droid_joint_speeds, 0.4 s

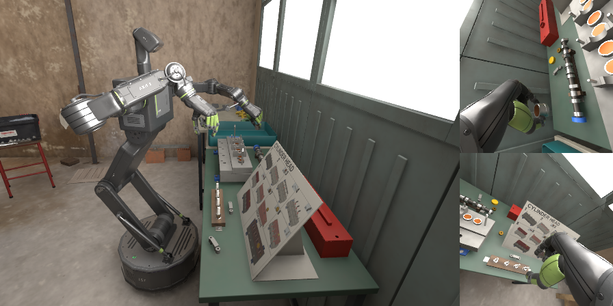R joints 101 80 -74 124 81 -84 43, 414 -328 1135, -1 0 -100, 100 1 -1, 25, tips 15 19 124, 16 74 126, 6 43 74, -10 40 66, -22 39 59. L joints 85 53 -87 105 51 -54 9, 582 223 1013, 38 33 -86, -70 71 -4, 15, tips 15 -24 124, 15 -65 125, 6 -45 63, -10 -43 56, -22 -42 51. Torso joints 445. Base. Camera 620 -1094 1403, -14 91 -40, 99 16 3

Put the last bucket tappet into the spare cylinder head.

[0.01, 0.01, 0.01, 0.01, 0.01, 0.00, 0.00, 0.74, 0.000, 0.000, 0.000, 0.000, 0.000, 0.000, 0.000, 0.000, 0.000, 0.000, 0.000, 0.000, 0.000, 0.000, 0.000, 0.06, 0.06, 0.10, 0.67, -0.29, -0.83, 0.84, 1.00, 0.000, 0.000, 0.000, 0.000, 0.000, 0.000, 0.000, 0.000, 0.000, 0.000, 0.000, 0.000, 0.000, 0.000, 0.000, 0.000, 0.001, 0.000, 0.000]
